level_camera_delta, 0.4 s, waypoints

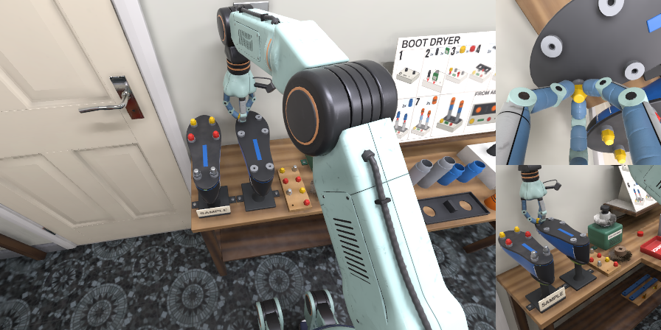R -22 445 546, 1 100 0, -76 1 -65, 12, tips 0 -13 146, 13 6 146, -12 7 146. Base. Head -9 52. Camera 647, 0 79 62, 100 0 0

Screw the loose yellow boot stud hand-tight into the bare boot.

R500500500501603500488t500510495i486493492m514491492 B500500500
